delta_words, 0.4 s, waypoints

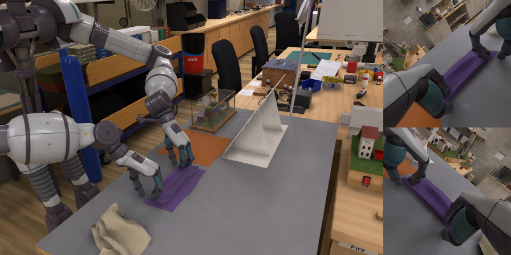R -172 634 810, -1 100 0, 98 1 -21, 22, tips 22 37 153, 30 79 154, 6 80 154. L -73 632 987, 0 100 0, -74 0 67, 22, tips 22 -37 153, 30 -79 154, 6 -79 155. Base. Camera 1506, -1 44 90, 100 3 0

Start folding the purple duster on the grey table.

R down 2 close 7t500503500i500496500m500495500 L down 2 close 10t500496500i500506500m500507500 B500500500
